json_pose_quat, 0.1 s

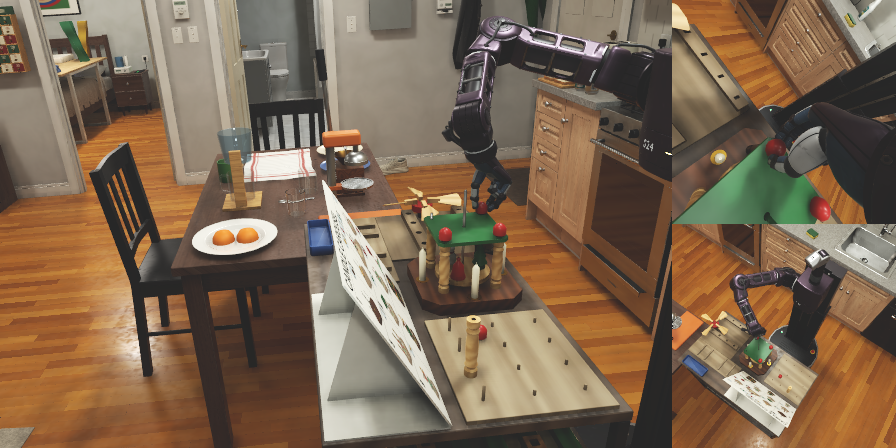R 406 -135 167, 25 7 -97, -94 -23 -26, 19, tips 14 23 104, 20 55 105, 5 54 105, -8 36 47, -18 35 43. Base. Camera 800 914 617, -6 -91 -40, -99 9 -5
{"arm": {"position": [0.406, -0.135, 0.167], "rotation": [0.107, -0.780, 0.611, -0.078], "gripper": 0.019, "thumb": [0.014, 0.023, 0.104], "index": [0.020, 0.055, 0.105], "middle": [0.005, 0.054, 0.105], "ring": [-0.008, 0.036, 0.047], "little": [-0.018, 0.035, 0.043]}, "base": [0.000, 0.000, 0.000]}

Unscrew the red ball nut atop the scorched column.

{"arm": {"position": [0.407, -0.136, 0.166], "rotation": [0.121, -0.917, 0.376, -0.051], "gripper": 0.004, "thumb": [0.012, 0.033, 0.101], "index": [0.019, 0.049, 0.104], "middle": [0.005, 0.051, 0.104], "ring": [-0.008, 0.035, 0.047]}}
